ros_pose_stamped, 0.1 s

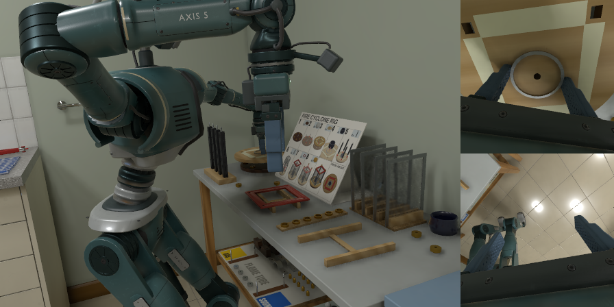R 386 -429 1110, 0 0 -100, 0 -100 0, 110. L 249 779 835, 1 0 -100, 18 -98 0, 80. Base. Camera 420 -1011 1251, -17 96 -23, 98 16 -8
right_pose: {position: {x: 0.3862, y: -0.4286, z: 1.1100}, orientation: {x: 1.000, y: 0.000, z: 0.000, w: 0.000}}
right_gripper: {position: 0.1100}
left_pose: {position: {x: 0.2490, y: 0.7786, z: 0.8354}, orientation: {x: 0.996, y: 0.089, z: 0.006, w: 0.000}}
left_gripper: {position: 0.0797}
base: {forward: 0.0000, left: 0.0000, turn_left: 0.000}

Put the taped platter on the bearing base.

right_pose: {position: {x: 0.3860, y: -0.4294, z: 1.1097}, orientation: {x: 1.000, y: 0.000, z: 0.000, w: 0.000}}
left_pose: {position: {x: 0.2484, y: 0.7782, z: 0.8322}, orientation: {x: 0.996, y: 0.089, z: 0.005, w: 0.000}}
left_gripper: {position: 0.0697}
base: {forward: 0.0000, left: 0.0001, turn_left: 0.000}
